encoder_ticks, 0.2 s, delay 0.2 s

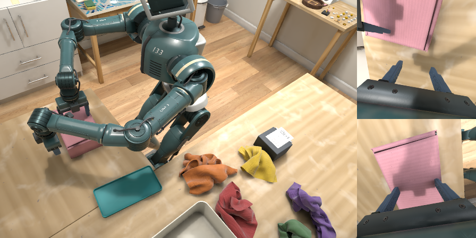R joints 89 14 -94 86 -93 85 -20, 473 -8 101, 3 0 -100, -100 -5 -3, 91. L joints 83 24 -79 64 -88 85 40, 586 113 132, 1 -26 -96, -3 96 -26, 70. Torso joints 348. Base. Camera 529 787 985, -39 -51 -76, -86 51 10
3055,2209,976,3029,989,3014,1816,91,2992,2325,1154,2776,1049,3015,2506,70,348,0,0,2048

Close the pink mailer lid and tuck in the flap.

3035,2207,962,3022,969,2993,1816,91,2991,2324,1154,2774,1049,3015,2505,70,348,0,0,2048
